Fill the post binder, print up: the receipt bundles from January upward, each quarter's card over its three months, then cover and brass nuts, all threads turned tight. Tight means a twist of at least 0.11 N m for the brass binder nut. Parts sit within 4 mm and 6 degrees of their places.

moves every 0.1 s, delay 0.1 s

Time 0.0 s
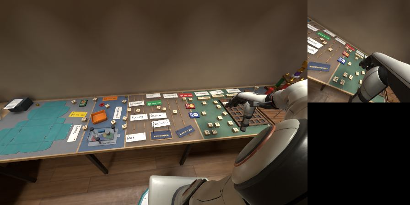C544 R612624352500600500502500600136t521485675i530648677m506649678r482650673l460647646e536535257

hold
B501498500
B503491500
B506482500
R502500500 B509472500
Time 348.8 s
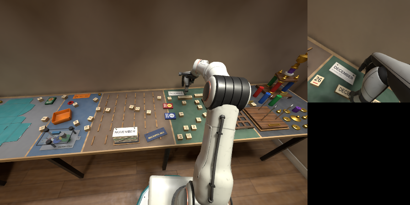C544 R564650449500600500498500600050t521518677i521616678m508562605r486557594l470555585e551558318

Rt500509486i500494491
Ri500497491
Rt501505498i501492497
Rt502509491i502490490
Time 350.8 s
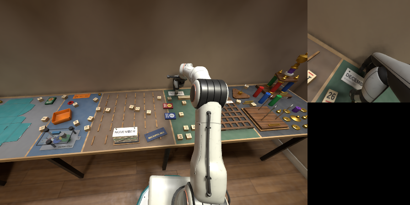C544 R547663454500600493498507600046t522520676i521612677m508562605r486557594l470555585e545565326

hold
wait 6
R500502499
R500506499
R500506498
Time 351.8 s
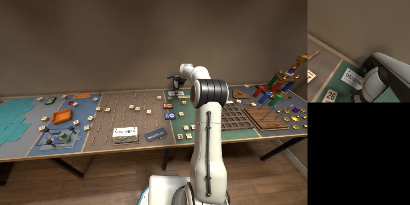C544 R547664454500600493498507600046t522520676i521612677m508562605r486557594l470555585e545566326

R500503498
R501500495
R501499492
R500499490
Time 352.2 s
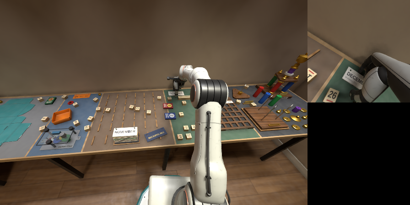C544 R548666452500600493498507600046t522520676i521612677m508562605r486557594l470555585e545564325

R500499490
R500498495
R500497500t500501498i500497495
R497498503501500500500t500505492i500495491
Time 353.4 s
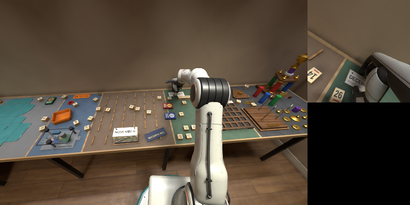C544 R544668452500600500498500600034t522528662i522605663m508562606r486557594l470556584e544563323

hold
hold
R501499499500499500500
R501499499500497500500
R501499499500496500500
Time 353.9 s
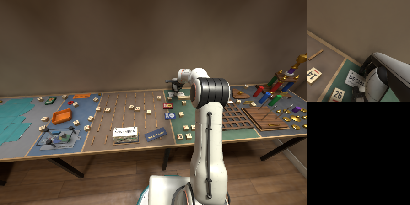C544 R545668452500600500497500600034t522528662i522605663m508562606r486557594l470555585e544563323

R501500499501496500500
R501503499
R501505499
R500505499
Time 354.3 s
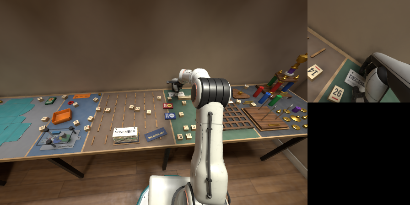C544 R545669452500600501492499600034t522528662i522605663m508562606r486557594l470555585e545563324

R500503499t501501497i501498497
R500502499t500503500i500497500m500500499r500500499l501500499
R500502499t501501497i501498496l501500500
R500502499t501504495i501496495
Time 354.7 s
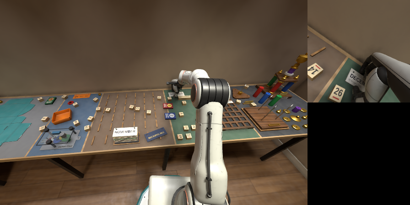C544 R545670452500600500493500600031t522530660i522603662m508562605r486557594l470555585e545564324

R500502499
Rt501503497i501496498
Rt499500503i500499500l500500499
Rt499503503i501496500m500500497r500501497l500501497
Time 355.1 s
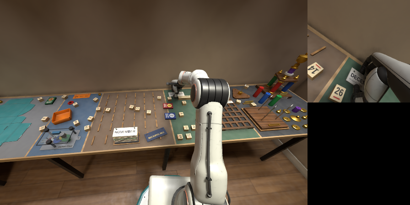C544 R545671452500600501493499600029t524531656i523601657m508562605r486557593l470555585e545564324

Rt499505502i500496499m501500495r500500496l501500496
Rt499503500i500497499r500500496l501500496
Rm500500495r499500496l500500496
R501500499
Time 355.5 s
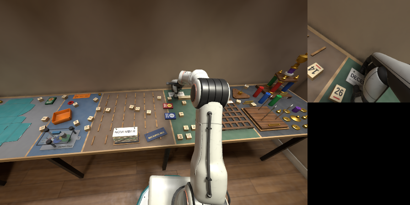C544 R545671452500600500493500600029t523532658i523601658m509562600r486557589l470556580e545564324

R501499499500500500500r499501498l500501498
hold
Rt500503499i501496498m500501499r500502499
R500498500t500504498i501495497m500501498r500502498l500501499
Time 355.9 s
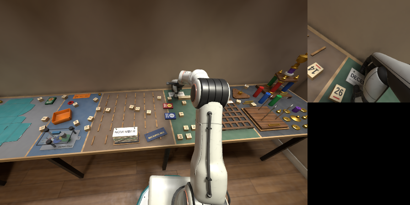C544 R545671452500600500493500600029t523532658i523601658m509562597r486558586l470557578e545564324

R500497500t500505498m500501497r500501497l500501498
R500495499t501507498i501494498m500500497r500501497l500501497
R500492499t501508496i501493498m500500497r500501497
R501489499t501509496m500500497r500501497l501501498
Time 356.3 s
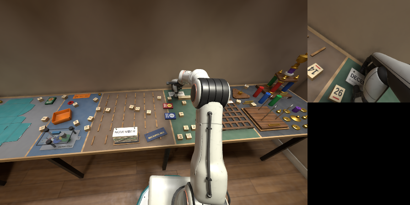C544 R545669452500600500493500600030t523531658i523601657m509563593r486559583l469558575e545563324

R501483499i501492498m500501497r500501497l501501498
R500474499
R500462500
R500453499m500500498r499501499l500500499
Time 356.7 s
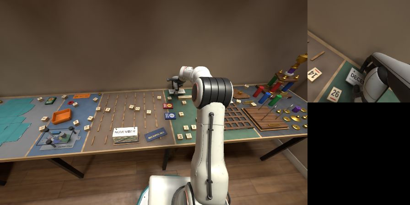C544 R545658452500600501493499600030t523531657i523601657m509564591r486560580l469559573e545560321

R500447498
R497448494
R486461482
R475477468
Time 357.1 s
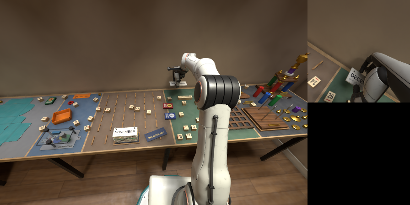C544 R542638448500600501493499600030t523531657i523601657m509564589r485561580l469559572e543554313

R469490460
R468496457
R467499455
R467499455
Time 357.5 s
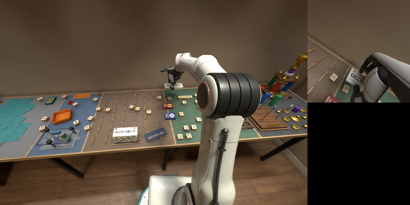C544 R528635430500600501493499600030t523531657i523601657m509564589r485561580l469559572e539543296

R467499457
R466499456
R467499456
R467499456
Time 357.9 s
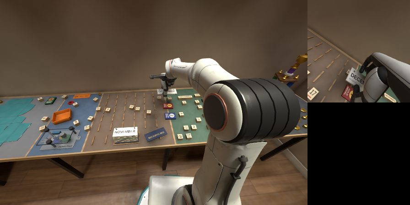C544 R514634412500600502493498600030t523531657i523601657m509564589r485561580l469559572e537538280

R467499456
R467499456
R467499456
R467499456
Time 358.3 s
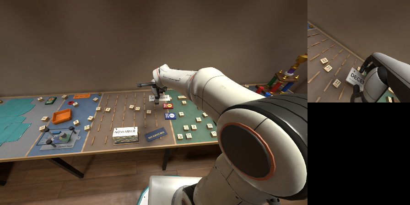C544 R499634393501600502493498600030t523531657i523601657m509564589r485561580l469559572e538536266

R467499456
R467499457
R467499457
R467499456
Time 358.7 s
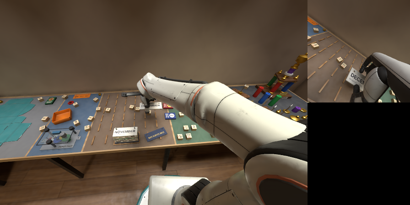C544 R485633374501600502493498600030t523531657i523601657m509564589r485561580l469559572e543535256

R469499459
R471500462
R477500471
R485500480
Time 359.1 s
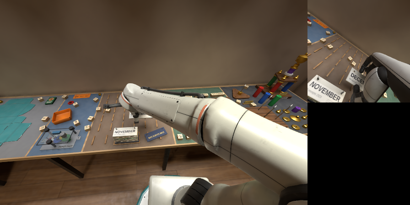C544 R473633358501600502493498600030t523531657i523601657m509564589r485561580l469559572e547536253

R493499490
R498500496
hold
hold
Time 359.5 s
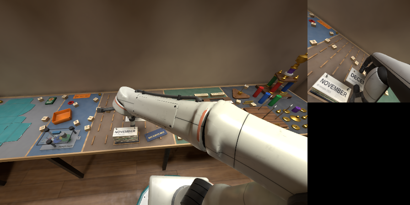C544 R471633355500600501493499600030t523531657i523601657m509564589r485561580l469559572e548536252

hold
hold
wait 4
R501499501
hold
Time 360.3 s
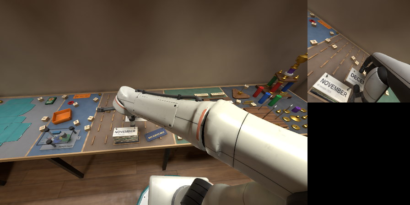C544 R471633356500600500493500600030t523531657i523601657m509564589r485561580l469559572e548536253

hold
hold
R495505495
R488511489
R483515485500499499500
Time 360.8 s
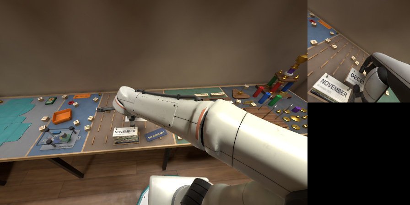C544 R469635354500600500493500600030t523531657i523601657m509564589r485561580l469559572e547536254

R481516483
R482515484
R484510486
R487506488
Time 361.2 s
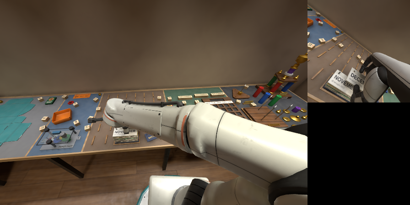C544 R461641347502600501492499600030t523531657i523601657m509564589r485561580l469559572e544535258

R489503490
R494501495499499500500
hold
hold
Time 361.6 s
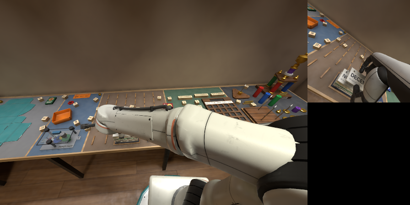C544 R456643344502600500491500600030t523531657i523601657m509564589r485561580l469559572e542535259

hold
hold
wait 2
R500500499
R498500499
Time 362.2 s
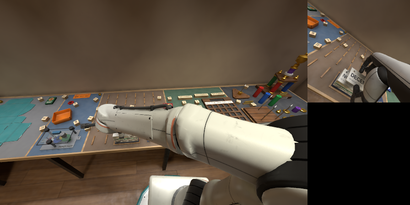C544 R456643344501600500491500600030t523531657i523601657m509564589r485561580l469559572e542535259

R496499498
R495499498
R495499498501501500500
R496499498
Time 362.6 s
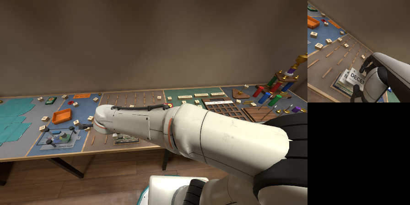C544 R454643343502600500492500600030t523531657i523601657m509564589r485561580l469559572e541535260

R496499498
R496500499
R496500499
R497501499
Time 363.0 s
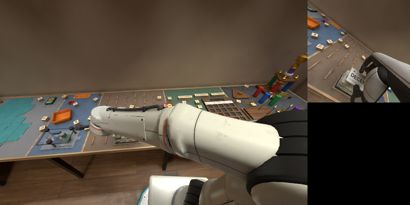C544 R452643343502600501492499600030t523531657i523601657m509564589r485561580l469559572e539535261

R498501500
R500502501
R502503502
R502504502
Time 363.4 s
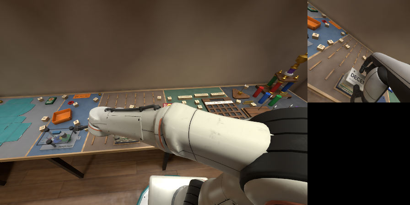C544 R451644343502600501492499600030t523531657i523601657m509564589r485561580l469559572e538535261

R501504500
R501504499
R501504499
hold
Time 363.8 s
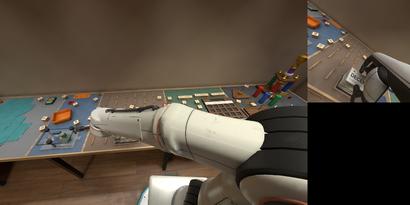C544 R451646343502600501492499600030t523531657i523601657m509564589r485561580l469559572e537535262

R501500500
hold
hold
R501500500
R501502500
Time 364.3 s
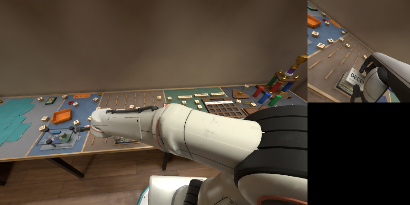C544 R451647343502600501492499600030t523531657i523601657m509564589r485561580l469559572e537535262

R501504500
R501505500
R501505500
R501505500
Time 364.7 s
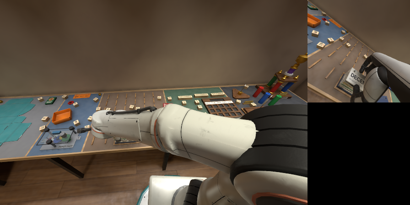C544 R451649343502600501492499600030t523531657i523601657m509564589r485561580l469559572e536535262

R501504500
hold
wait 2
Rt500505498i501495499
R501498500t500501500i500499500
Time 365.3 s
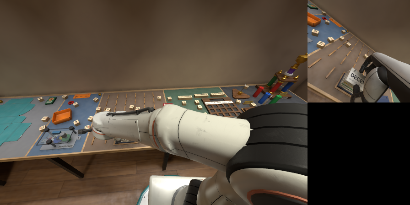C544 R451650343502600501492499600030t523531657i523601657m509564589r485561580l469559572e536535263

R501497500t500499502i500501502
R501497500t497498503i499502503
R500496499t499497505i499503505
R500493499t497498504m500498507r500499502l501498505
